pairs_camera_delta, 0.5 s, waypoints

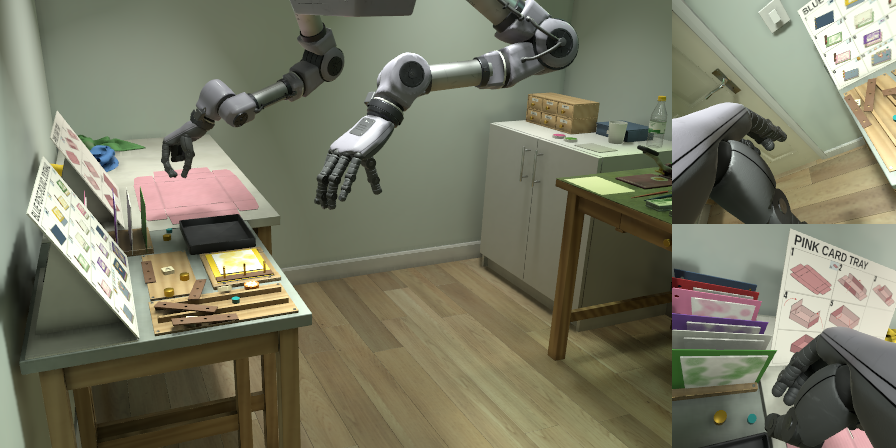R -411 -134 1680, -4 99 12, -96 -7 25, 17, tips 15 29 124, 22 61 125, 5 61 125, -11 40 66, -27 38 59. L 25 -53 1133, 0 94 33, 82 -19 53, 96, tips 15 12 123, 26 -105 124, 5 -106 125, -16 -106 122, -40 -102 103. Base. Camera 595, 0 -94 -33

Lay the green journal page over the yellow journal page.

R: position x=-80 y=-10 z=-38 rotation rx=-2.6 ry=-34.0 rz=-7.6 grip=-2 thumb thumb_x=+0 thumb_y=+3 thumb_z=+0 index index_x=+0 index_y=+1 index_z=+0 middle middle_x=+0 middle_y=+1 middle_z=+0 ring ring_x=+0 ring_y=+0 ring_z=+0 little little_x=+0 little_y=+0 little_z=+0 | L: position x=+0 y=+0 z=+0 rotation rx=+0.0 ry=+0.0 rz=+0.0 | base forward=+0 left=+0 turn_left=+0.0
